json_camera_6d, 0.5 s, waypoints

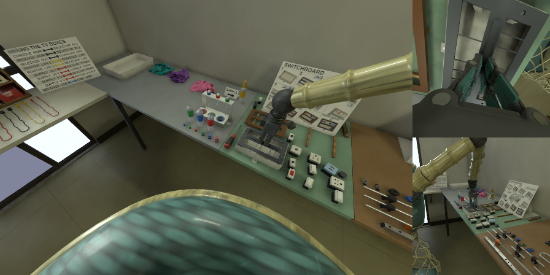R 284 16 676, 0 63 77, -54 65 -53, 9. Base. Camera 602, 0 -63 -77
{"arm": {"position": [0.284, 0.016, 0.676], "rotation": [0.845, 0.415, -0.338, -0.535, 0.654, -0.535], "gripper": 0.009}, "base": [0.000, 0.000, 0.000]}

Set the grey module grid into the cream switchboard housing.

{"arm": {"position": [0.285, 0.020, 0.681], "rotation": [0.844, 0.411, -0.343, -0.536, 0.651, -0.538], "gripper": 0.005}, "base": [0.000, 0.000, -0.001]}
